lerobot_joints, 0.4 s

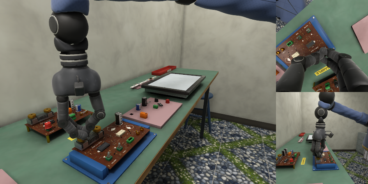R joints 108 -8 -98 88 -81 17 123, 650 298 79, 2 -1 -100, 46 89 0, 0, tips 0 -5 174, 15 1 174, -15 4 174. Torso joints 523. Camera 279 473 311, 66 -69 -31, -73 -69 -1
{"j1.pos": 108.2, "j2.pos": -7.6, "j3.pos": -98.3, "j4.pos": 88.1, "j5.pos": -80.6, "j6.pos": 17.0, "j7.pos": 122.9, "grip.pos": 0, "thumb_x.pos": 0.0, "thumb_y.pos": -4.5, "thumb_z.pos": 174.1, "index_x.pos": 15.2, "index_y.pos": 1.2, "index_z.pos": 174.2, "middle_x.pos": -15.2, "middle_y.pos": 3.6, "middle_z.pos": 174.3, "t1.pos": 523.4}

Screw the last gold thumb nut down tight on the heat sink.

{"j1.pos": 105.7, "j2.pos": -8.2, "j3.pos": -96.8, "j4.pos": 87.2, "j5.pos": -82.3, "j6.pos": 15.4, "j7.pos": 164.0, "grip.pos": 0, "thumb_x.pos": 0.0, "thumb_y.pos": 25.1, "thumb_z.pos": 155.8, "index_x.pos": 15.2, "index_y.pos": -18.3, "index_z.pos": 164.0, "middle_x.pos": -15.2, "middle_y.pos": -17.6, "middle_z.pos": 163.8, "t1.pos": 521.2}
